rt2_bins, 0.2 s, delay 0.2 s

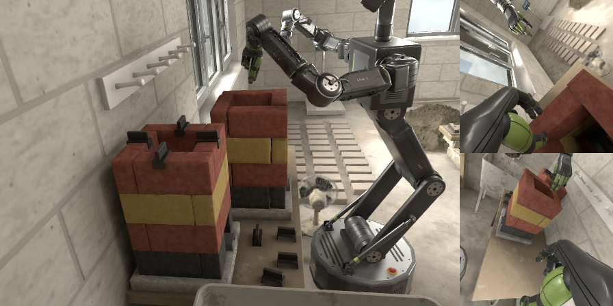R 355 -301 463, 0 0 -100, 58 81 0, 44, tips 15 6 125, 15 87 125, 6 44 74, -10 40 66, -21 39 59. L 551 103 490, 26 -4 -96, 18 98 1, 30, tips 15 -24 125, 23 -69 125, 6 -69 125, -10 -40 66, -22 -39 59. Base. Camera 659 1380 813, 0 -90 -44, -100 4 -7

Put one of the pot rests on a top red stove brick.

0 128 128 128 128 128 128 137 128 128 128 128 128 128 128 128 128 128 128 128 128 128 128 100 152 127 129 133 133 177 128 128 128 128 128 128 128 128 128 128 128 128 128 128 128 128 128 128
